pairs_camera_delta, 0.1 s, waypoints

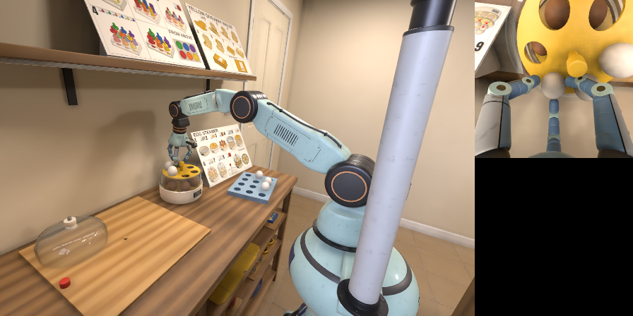R -284 11 1035, -17 86 47, -86 10 -50, 46, tips 0 -33 146, 25 15 147, -26 15 146. Base. Camera 540, 8 -94 -34

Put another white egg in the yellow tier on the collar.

position x=+16 y=-36 z=-13 rotation rx=-0.5 ry=+0.1 rz=+0.1 grip=+11 thumb thumb_x=+0 thumb_y=-3 thumb_z=+0 index index_x=+6 index_y=+4 index_z=+0 middle middle_x=-5 middle_y=+2 middle_z=+0 | base forward=+0 left=+1 turn_left=+0.0
